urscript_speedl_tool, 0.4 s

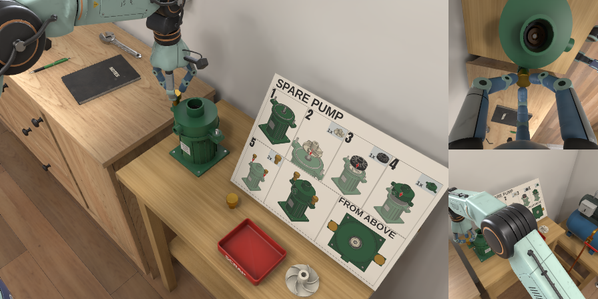R -134 663 779, 0 100 0, -88 -1 -48, 21, tips 0 -19 145, 16 11 145, -15 7 143. Camera 1625, -1 75 66, 100 2 0

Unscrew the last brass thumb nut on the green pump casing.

speedl(in_tool([0.000, 0.000, 0.000, 0.00, 0.00, -0.06]), a=5)
rq_move(203)
set_thumb([0.000, -0.013, 0.001])
set_index([0.014, 0.008, 0.002])
set_middle([-0.012, 0.004, -0.001])
